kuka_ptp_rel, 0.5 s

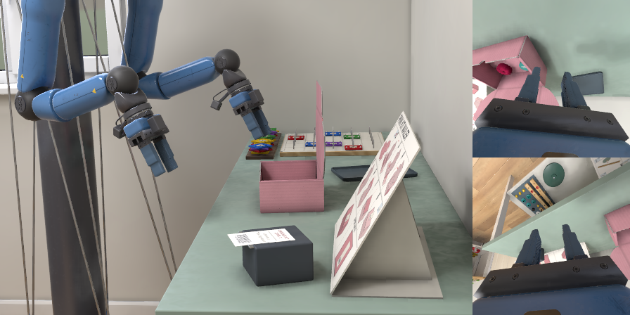R joints 5 -23 131 3 -80 -5, 391 -235 142, 47 0 -88, 0 100 0, 40. L joints 6 -22 131 3 -81 -5, 395 235 146, 47 0 -88, 0 100 0, 40. Torso joints 762. Base. Camera 1410 -1663 517, -49 85 -20, 87 49 -4

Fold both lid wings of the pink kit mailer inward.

R: PTP_REL {A1 -0.21, A2 -0.14, A3 0.17, A4 -0.14, A5 0.03, A6 0.18}
L: PTP_REL {A1 0.25, A2 -0.13, A3 0.09, A4 0.16, A5 0.06, A6 -0.22}
SET_base({forward 43.5, left -101.1, turn_left 16.36})
